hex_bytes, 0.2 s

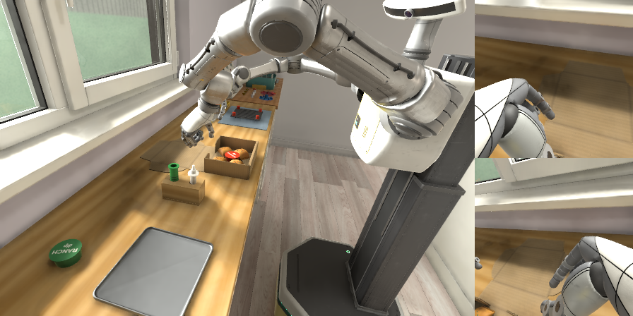R -69 348 982, 6 71 -70, -98 18 10, 10, tips 15 31 134, 16 69 135, 7 47 80, -11 44 71. L -104 359 773, 20 85 49, 84 -40 36, 42, tips 12 -11 134, 16 -90 136, 7 -47 80, -11 -43 71. Base. Camera 468, 4 48 88, 100 -7 0

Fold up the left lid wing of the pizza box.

9917EB9B3800800800E568008008008008008008008008008008008008646B074C73F87565498F800800800800800800800800800800800800800800800
